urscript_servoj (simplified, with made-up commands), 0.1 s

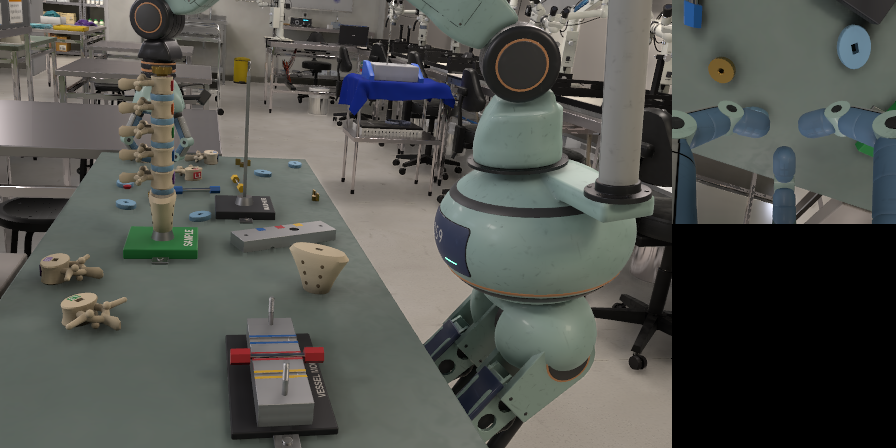R joints 20 42 77 4 52 -109, 539 -209 95, 0 0 -100, 7 100 0, 25, tips 0 -20 133, 18 10 132, -18 11 132. Torso joints 243. Base. Camera 482 1003 378, -22 -93 -31, -98 20 8
servoj([0.3563, 0.7410, 1.3489, 0.0694, 0.9033, -1.8949])
rq_move(210)
set_thumb([0.000, -0.020, 0.133])
set_index([0.018, 0.010, 0.132])
set_middle([-0.018, 0.011, 0.132])
set_torso([0.243])
set_base([0.000, 0.000, 0.0000])

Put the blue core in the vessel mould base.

servoj([0.4447, 0.7508, 1.3406, 0.0826, 0.9042, -2.1568])
set_thumb([0.000, -0.020, 0.132])
